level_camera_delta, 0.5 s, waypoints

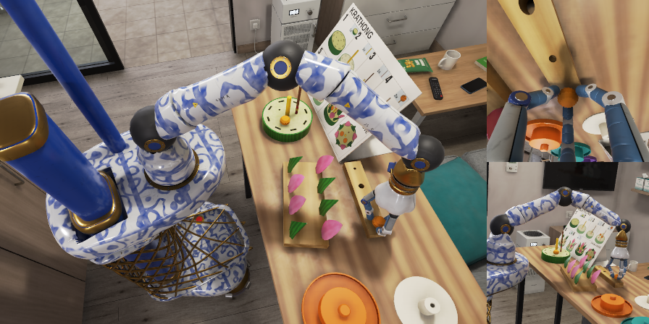R 323 743 286, -4 98 -18, 73 -9 -68, 30, tips 0 -23 146, 20 11 147, -19 11 146. Base. Camera 795, -4 84 54, 100 4 0

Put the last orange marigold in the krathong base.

R488437529502499496485t500503500i497498499m503498499 B500500500
